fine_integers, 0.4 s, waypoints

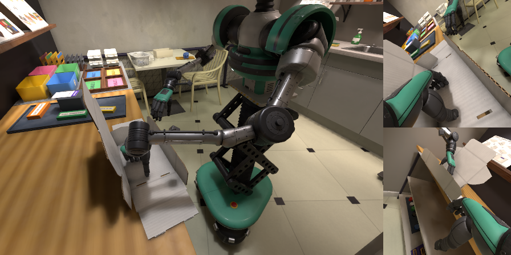R 419 -123 829, 18 19 -96, 65 71 27, 83, tips 15 -2 125, 21 96 126, 4 95 126, -13 96 122, -27 95 107. L 558 194 837, 2 0 -100, -17 99 0, 66, tips 15 -6 124, 20 -86 125, 4 -87 125, -13 -88 122, -27 -90 109. Base. Camera 543 658 1291, -27 -78 -57, -94 33 0
41860,-12270,82866,10861,28150,3786,8257,1457,-205,12455,2138,9569,12581,397,9534,12575,-1281,9591,12181,-2733,9474,10709,55804,19403,83683,-2671,31112,-24,6599,1547,-578,12426,2043,-8605,12477,438,-8749,12494,-1280,-8803,12151,-2746,-9013,10890,0,0,0

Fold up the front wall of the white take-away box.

41504,-7774,82703,15701,24598,3952,8498,1457,-305,12455,2138,9669,12581,398,9761,12575,-1281,9748,12184,-2733,9774,10609,55424,19694,81706,-2762,31311,38,5123,2034,-1158,12474,2043,-8705,12577,461,-8740,12647,-1299,-8848,12146,-2746,-9052,10899,3,-2,6
